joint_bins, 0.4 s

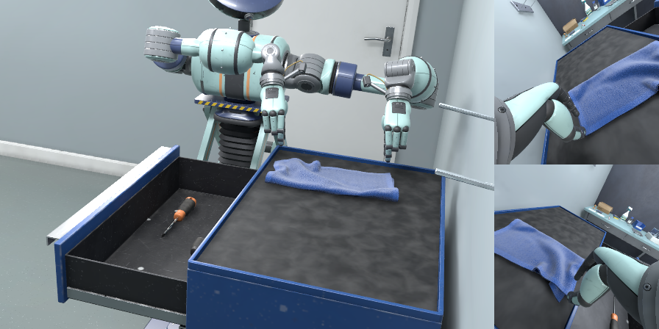R joints 109 -10 -90 85 -109 78 -86, 472 245 233, -2 18 -98, 99 16 1, 14, tips 15 27 124, 16 68 125, 6 43 74, -10 40 66. L joints 143 96 -120 111 77 -80 26, 453 519 227, 0 1 -100, -98 -17 0, 12, tips 15 -28 125, 15 -67 126, 6 -43 74, -10 -40 66. Torso joints 322. Camera 1979 574 779, -89 -25 -38, -29 96 6

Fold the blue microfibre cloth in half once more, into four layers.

118 123 120 115 119 116 127 23 127 127 128 127 129 128 128 128 129 128 128 129 116 121 120 121 124 148 131 15 128 129 128 128 130 128 128 128 128 128 128 127 128
